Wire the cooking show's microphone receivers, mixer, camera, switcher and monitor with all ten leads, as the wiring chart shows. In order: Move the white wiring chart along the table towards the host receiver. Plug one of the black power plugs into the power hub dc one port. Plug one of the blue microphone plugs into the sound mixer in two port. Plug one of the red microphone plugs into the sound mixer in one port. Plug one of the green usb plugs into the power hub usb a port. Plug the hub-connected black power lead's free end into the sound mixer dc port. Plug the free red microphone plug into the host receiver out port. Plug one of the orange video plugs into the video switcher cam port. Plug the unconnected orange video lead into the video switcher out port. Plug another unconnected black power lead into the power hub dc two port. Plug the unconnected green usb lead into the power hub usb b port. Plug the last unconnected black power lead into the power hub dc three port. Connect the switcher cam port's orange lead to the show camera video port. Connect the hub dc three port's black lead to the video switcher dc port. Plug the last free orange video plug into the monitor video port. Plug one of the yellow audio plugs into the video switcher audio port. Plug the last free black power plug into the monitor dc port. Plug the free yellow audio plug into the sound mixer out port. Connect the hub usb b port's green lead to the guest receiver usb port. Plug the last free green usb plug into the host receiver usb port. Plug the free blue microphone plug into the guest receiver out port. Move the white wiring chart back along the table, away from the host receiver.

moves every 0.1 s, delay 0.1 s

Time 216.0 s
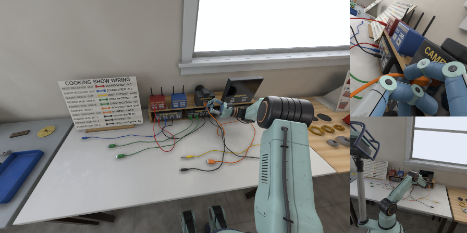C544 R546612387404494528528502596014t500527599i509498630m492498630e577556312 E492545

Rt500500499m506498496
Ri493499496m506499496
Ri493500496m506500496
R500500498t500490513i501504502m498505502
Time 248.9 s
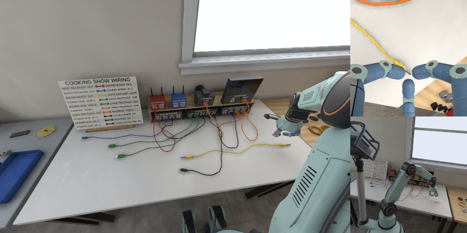C544 R645629344532594509589467532013t500486632i512507632m487507633e576523284 E492545

R511523487502516496500
R507523492502513497500
R503520497501508498500
R501512499500504498500
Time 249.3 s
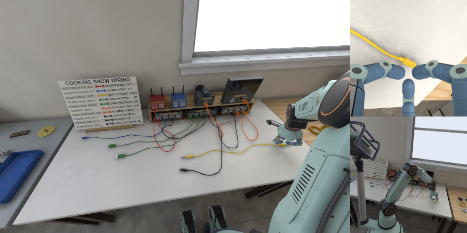C544 R649638339538592505592462511013t500486632i512507632m487507633e579526287 E492545

hold
hold
hold
Rt500506506
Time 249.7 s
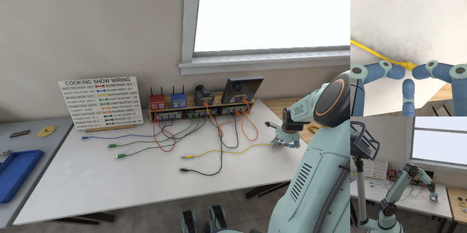C544 R650640338539592504591461509013t500486632i512507632m487507633e579527287 E492545

Rt500511500
Rt500517490
Rt500517490
Rt500516488
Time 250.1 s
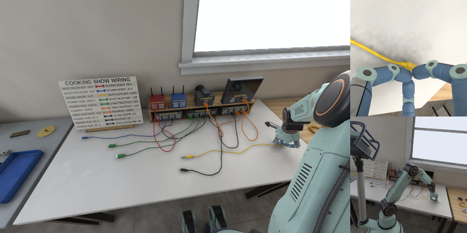C544 R650640338539592504591461509004t500502627i513507633m487507633e579527287 E492545

Rt500515487
Rt500514486
Rt500513486
Rt500511486
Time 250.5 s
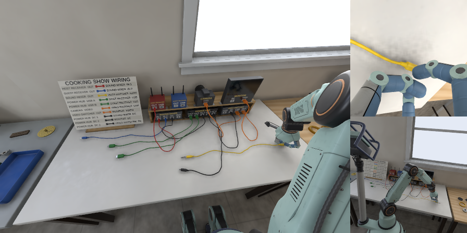C544 R650640338539592504591461509016t500520612i513507633m487507633e579527287 E492545

Rt500508489
hold
Rt500502497
R500501500
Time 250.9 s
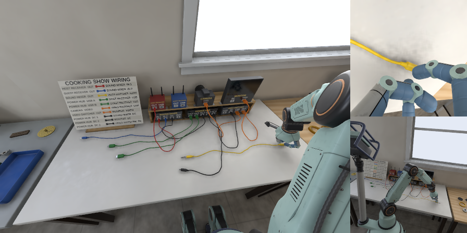C544 R650640338539592504591461509022t500528601i513507633m487507633e579527287 E492545

R498502500500502500500
R496503501501504500500
R496503501501505500500t500500501
R496503501500505501500
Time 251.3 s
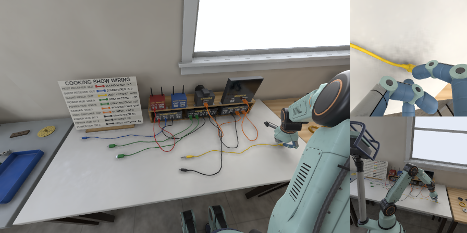C544 R648641339539592502592461504022t500528601i513507633m487507633e578527288 E492545

R496504501500505501500t500500498
R495504501500504500500
R495504501500504500500t500499498
R497505500
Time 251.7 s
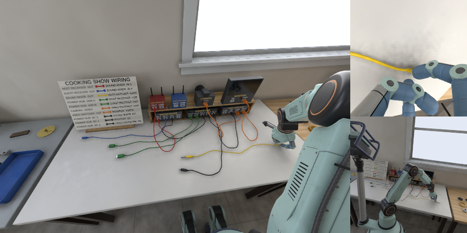C544 R646643339539592500592461498022t500528599i513507633m487507633e578528289 E492545

R500506500
R501506500t500500501
R500505500
R500505500t500501502
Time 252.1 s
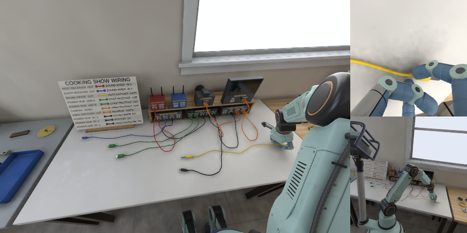C544 R646645339539592499592461497021t500527600i513507633m487507633e579529291 E492545

R500506500t500501502
R500506500
R500500500t500500498
Rt500499497
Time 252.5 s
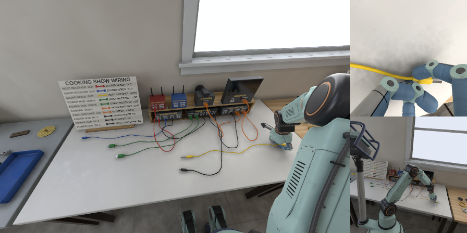C544 R646646339539592499592461498022t500528601i512507632m488508632e579530291 E492545

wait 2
R500500500
Rt500500501
R501500500t500501502
R505499500
R507499500t500501502
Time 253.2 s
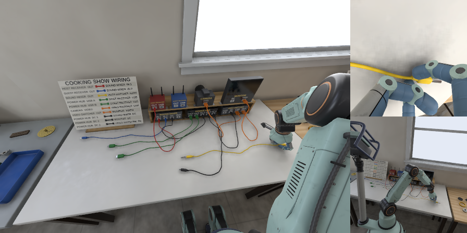C544 R647646339539592499592461497022t500528600i512507632m487507633e580530291 E492545

R505499500t500500501
Rt500499499
Rt500499498
R500500500
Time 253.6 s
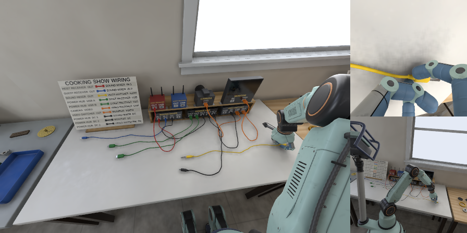C544 R648646339539592499592461497021t500527600i512507632m487507633e580530291 E492545

Rt500500499i494497501m506497501
Ri491495496m509495496
Rt500500501i491495495m509495495
Ri490494491m511494491
Rt500500502i489496492m511496491
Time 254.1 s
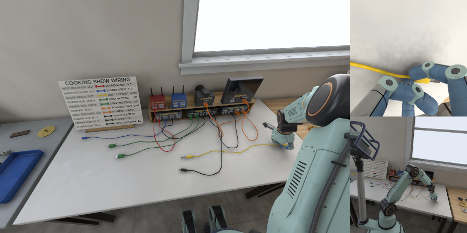C544 R648646339539592499592461497015t500528600i509503632m491503632e580530291 E492545

Rt500501502m511498492
Ri490499494
Rt500500498
hold
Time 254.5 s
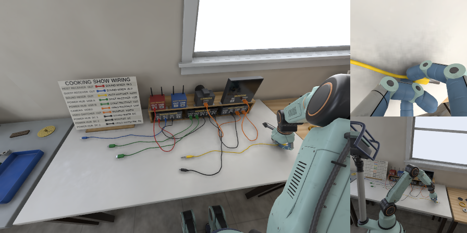C544 R648646339539592499592461497014t500528600i508501631m492501631e580530291 E492545

hold
R497488499500498500500
R493477499499495501500
R486474498498490503500
R479479496497486504500
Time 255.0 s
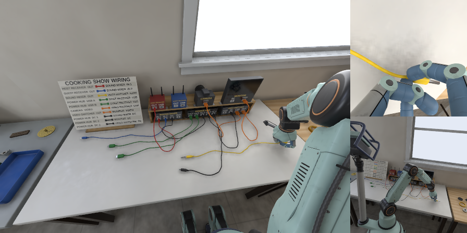C544 R645638339537593501593463506014t500528599i508501631m492501631e577525287 E492545

R476485496498483504500
R475490496498483504500
R475492496498483504500
R476493496498482504500
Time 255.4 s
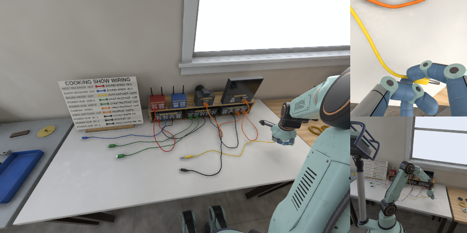C544 R634633337531595507590469530013t500528599i508501631m492501631e570519280 E492545

R476493497499482503500
R476494499499482503500
R475495500499482503500
R475495500499482503500
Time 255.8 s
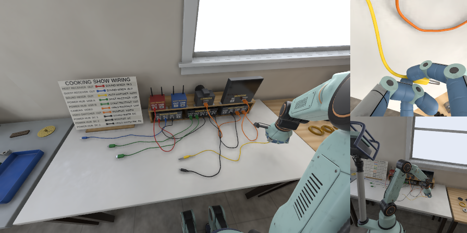C544 R623630337524596514579473555014t500528599i508501631m492501631e565515275 E492545

R475495502500483502500
R475496503500483502500
R474497505501482502500
R474498507501482502500
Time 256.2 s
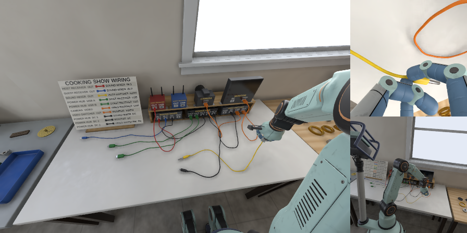C544 R612628338517597520562474574014t500528599i508501631m492501631e561512271 E492545

R475499508501482501500
R474499510502482501500
R474500512502482501500
R474501514502482500500
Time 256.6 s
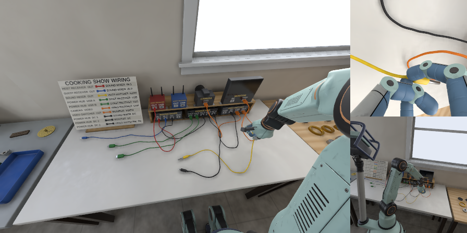C544 R600628343510596525540473587014t500528599i508501631m492501631e558512270 E492545

R476502516503482500500
R478503519503482500500
R480505525503482500500
R483507531504483500500
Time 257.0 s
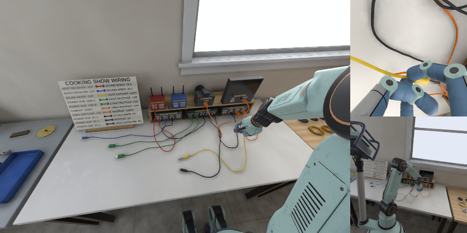C544 R590629352503595531515469594014t500528599i508501631m492501631e558513273 E492545

R488510538504484499500
R494512545504485499500
R499514547504488499500
R502515544503491499500
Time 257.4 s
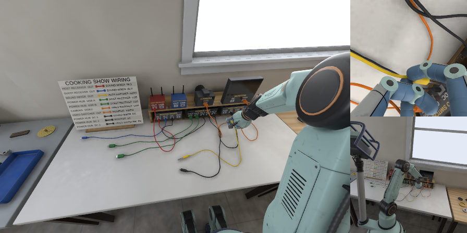C544 R587635371497593536493464593013t500528599i508501631m492501631e562521286 E492545

R503512534502495500500
R504509523502498500500
R503504512
R501501504501500500500
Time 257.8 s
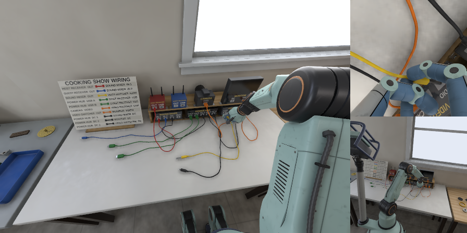C544 R588639381495593537488463592014t500528599i508501631m492501631e564528294 E492545

hold
hold
R501500501498500500500
R501500503495500499500
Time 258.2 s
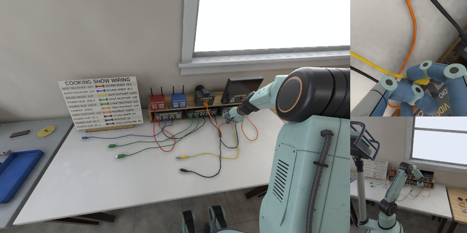C544 R588639382495593536488463592013t500528599i508501631m492501631e564528294 E492545

R501501504
R502502505498500500500
R502502505
R502502505
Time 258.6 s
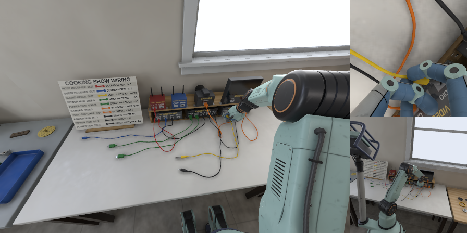C544 R589639384496595532488467594014t500528599i508501631m492501631e565530297 E492545

R500501505
R499500504
R499499502
hold
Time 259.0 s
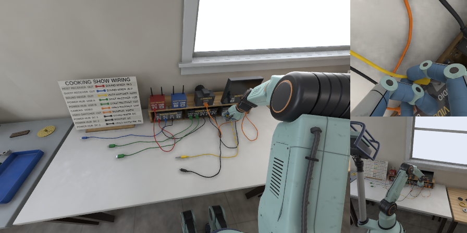C544 R589640385496595532488467594014t500528599i508501631m492501631e565531298 E492545

hold
hold
R500500503501500500500
R499500506
R499500507501500500500
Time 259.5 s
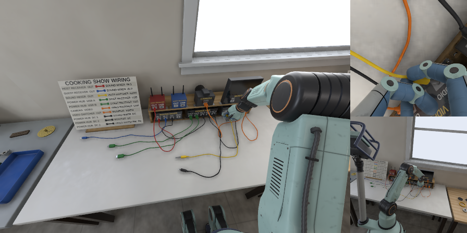C544 R589639386496594533488467593013t500528599i508501631m492501631e565532298 E492545

R499500507502500500500
R499500508
R498500508501500500500
R498501509501500500500
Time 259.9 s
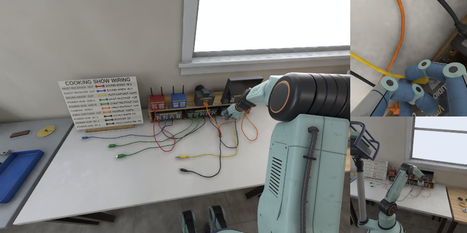C544 R588639389496594535488465593014t500528599i509499629m492499629e565533299 E492545

R499501509502500500500
R499500509
R499500510502500500500
R499500512t500500502
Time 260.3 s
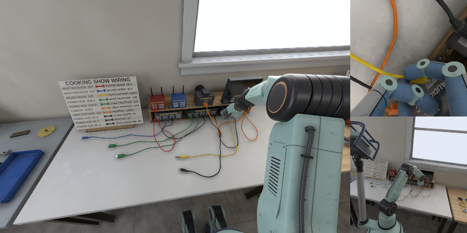C544 R588640391495593536488463592015t500528599i509496628m492496628e565533300 E492545

R499500513502500500500t500500499m507504498
R499501512
R499500510501500500500
R499500508i493504498
